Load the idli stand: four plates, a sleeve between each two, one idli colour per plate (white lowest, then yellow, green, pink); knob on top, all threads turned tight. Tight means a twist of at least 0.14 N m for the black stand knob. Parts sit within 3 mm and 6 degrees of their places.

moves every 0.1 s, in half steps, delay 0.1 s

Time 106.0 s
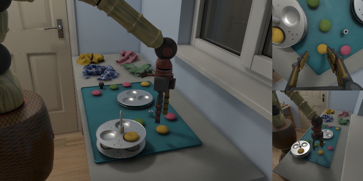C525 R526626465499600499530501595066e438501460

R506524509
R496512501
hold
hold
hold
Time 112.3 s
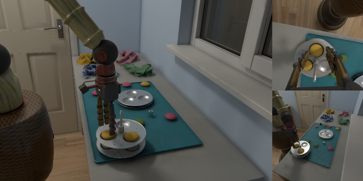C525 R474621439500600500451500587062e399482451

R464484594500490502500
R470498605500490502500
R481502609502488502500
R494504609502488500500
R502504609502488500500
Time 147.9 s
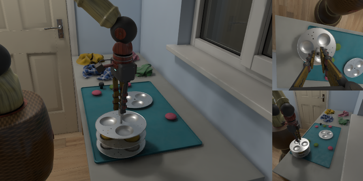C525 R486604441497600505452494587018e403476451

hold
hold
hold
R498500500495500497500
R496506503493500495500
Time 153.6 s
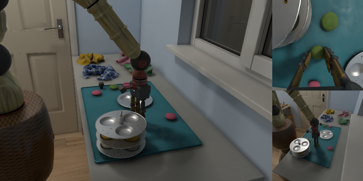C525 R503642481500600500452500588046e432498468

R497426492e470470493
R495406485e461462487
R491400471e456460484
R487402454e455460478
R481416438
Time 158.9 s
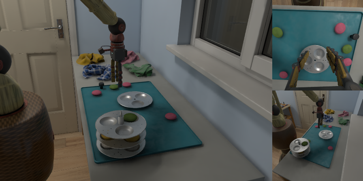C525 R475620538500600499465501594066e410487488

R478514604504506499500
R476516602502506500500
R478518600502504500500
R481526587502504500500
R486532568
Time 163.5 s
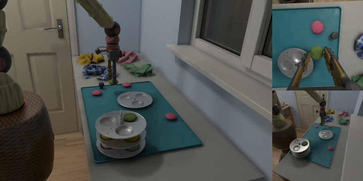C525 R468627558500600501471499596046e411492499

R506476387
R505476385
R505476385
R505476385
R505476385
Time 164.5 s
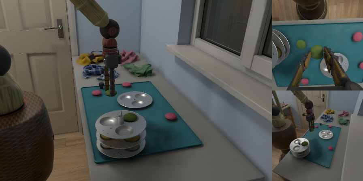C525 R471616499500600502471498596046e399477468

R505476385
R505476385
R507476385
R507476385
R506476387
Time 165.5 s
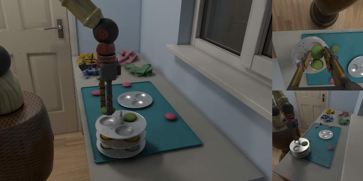C525 R474607445500600502471498596046e393473453

hold
R498496498498500498500
hold
hold
R498512502
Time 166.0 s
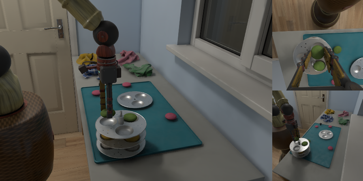C525 R474609443500600500471500596046e393474453

R498526502
R498532502
R498526500
R496518501
R496510499500500500516
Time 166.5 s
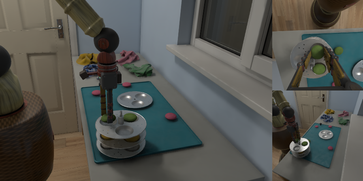C525 R474615444500600500471500596046e397476453

hold
R498498500
hold
hold
R498498500
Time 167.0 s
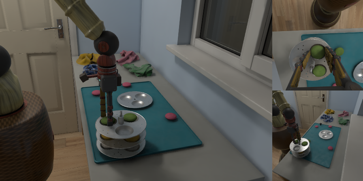C525 R474617444499600500471500596059e398476453

hold
hold
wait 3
R496496501
hold
hold
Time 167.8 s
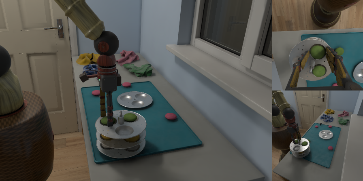C525 R474617444499600500471500596062e398476453

R498498500
hold
R498496500
R498486500
R496474501500498498500
R487454504
R473438509500496500504
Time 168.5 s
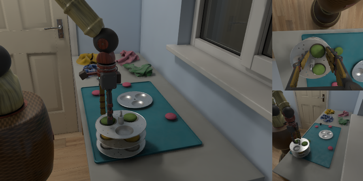C525 R473613444500600500470500596062e397475453

R450432517500492500500
R432440527500486500500
R433464545500478500500
R446488559500472502500
R469512565500466502500
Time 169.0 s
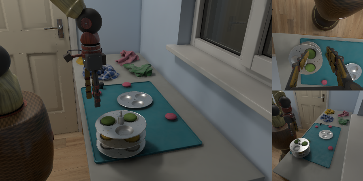C525 R459600452501600500459501591066e376470456

R488524565500464502500
R500536565502464502500
R508542564502466502500
R523552561502468502500
R541560556502470500500
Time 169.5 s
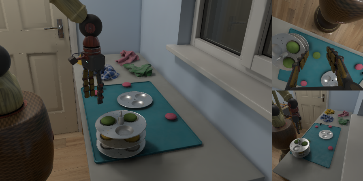C525 R458609469500600499433500574066e379471458

R557566542502476500500
R562568527502482500500
R556566516502488500500
R542562509502492498500
R523548504
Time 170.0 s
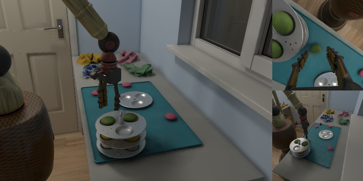C525 R473626478499600499421499561066e403479463

R506532501
R500514500
R500502500
hold
hold
hold
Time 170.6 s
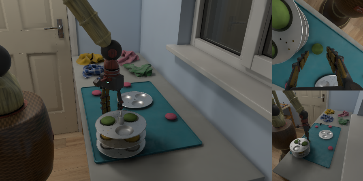C525 R475632478500600500420500560066e409483465

hold
R500498498
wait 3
R500514498
R500532498
R500542500
R500538500
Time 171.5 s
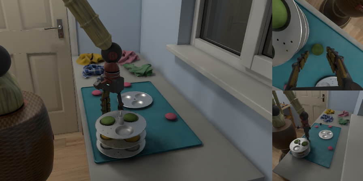C525 R475636478500600500420500560066e412485465

R498528498
R498516498500500500480
R498508498
R498504500
R498500500
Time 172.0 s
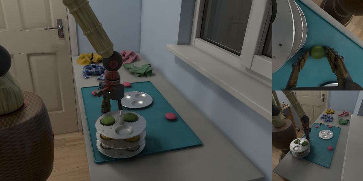C525 R475643478499600500420500560066e417489466

hold
hold
hold
R500498498502500500497
hold
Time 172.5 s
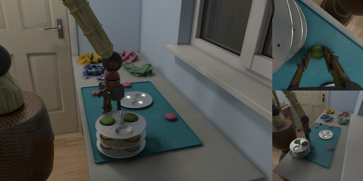C525 R475644478500600500420500560046e417489466

R498498498500500500500
hold
hold
hold
hold
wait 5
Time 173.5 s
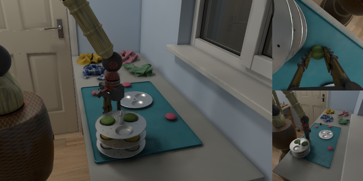C525 R475644478500600500420500560044e417489466

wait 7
R498486500
R500470500
R506446499
R511428496500498500500
R528412495500494500500
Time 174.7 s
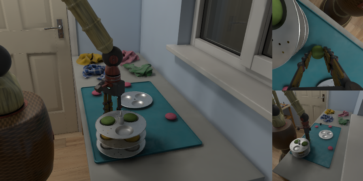C525 R476636478500600500420500560044e414486465

R543408492500492500500
R559406489500488500500
R564412482500486500500
R561418464500480500500
R553424448500474500500
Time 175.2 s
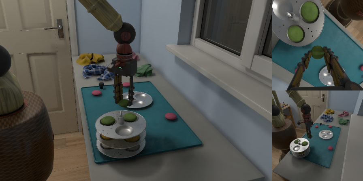C525 R489613475500600501414500552044e408479463

R545430433498468500500
R537438422498464500500
R527448416500464500500
R521458413500464500500
R510470411498464498500
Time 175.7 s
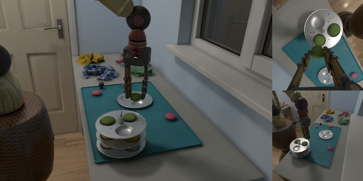C525 R500597456499600501403499523044e409476457

R498484411498464498500
R475512417498470498500
R454538427498476500500
R447554445498482500500
R454554460498488500500
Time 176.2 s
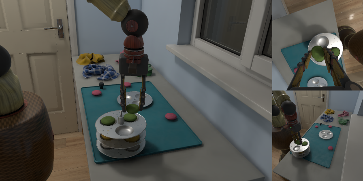C525 R495600434499600501400499496044e408476450

R467544478498494500500
R482528491
R493510497
R496500501
hold
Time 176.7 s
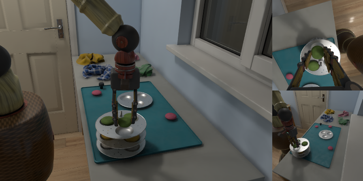C525 R490609429499600500400499491044e408477447

hold
hold
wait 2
R496496503
hold
hold
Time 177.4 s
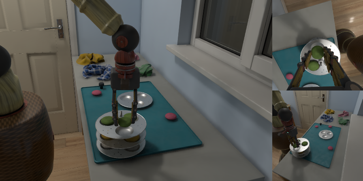C525 R490609430499600500400499492044e408477447

hold
R498512500
R498526500
R496530501500500498500
R496524501
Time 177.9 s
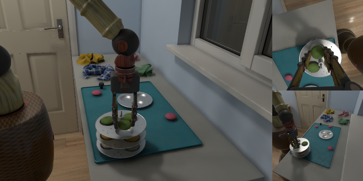C525 R490613430499600500400499492044e410478447

R496516501
R496510501500500500517
R498504500
hold
hold
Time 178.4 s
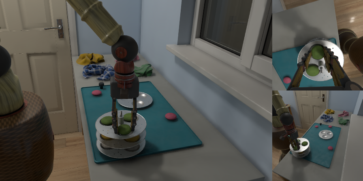C525 R490617430500600500400500492044e412480447

hold
hold
hold
hold
hold
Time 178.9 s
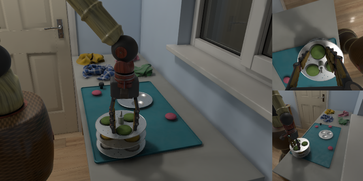C525 R490617430500600500400500492062e412480447

hold
R498486500
R497472505
R490456522501500496500
R480450546501500494482
R473460576500500490500
R467482598502498487500
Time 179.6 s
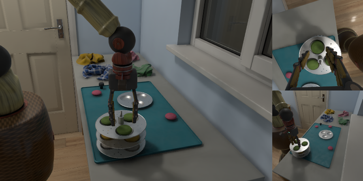C525 R488609434503600500400503492062e405476449

R465498608503498485500
R465502608503500485500
R467502608503500485500
R469506609503500485500
R474510611503500485500
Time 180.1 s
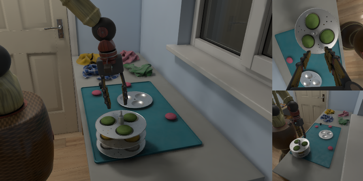C525 R480608461516599500402516491047e389472457

R478512612503498483500
R482514611505498483500
R484518611505500485500
R490520612505500485500
R494522613503498485500
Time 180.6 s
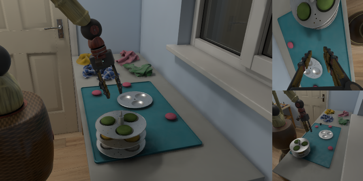C525 R474612491530595501405530492043e384474462

R496524611503498485500
R500526610505500485500
R500528610505500485500
R501530606503498485500
R500538591504498487500
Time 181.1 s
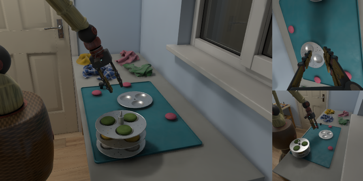C525 R474619520543590503410543492043e386484471

R501542571504498491500
R499538539
R501528514502500498500
R500514500502500498500
hold
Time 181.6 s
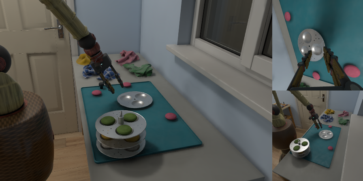C525 R474629536549587504413550492044e390495479

hold
hold
hold
hold
R501498496
R501498494
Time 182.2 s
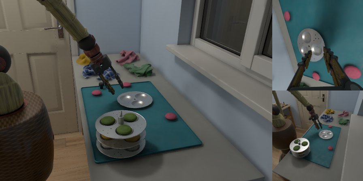C525 R474629536550587504414550492044e390495479

hold
hold
hold
R500520498501500504500
R502542498499500508500
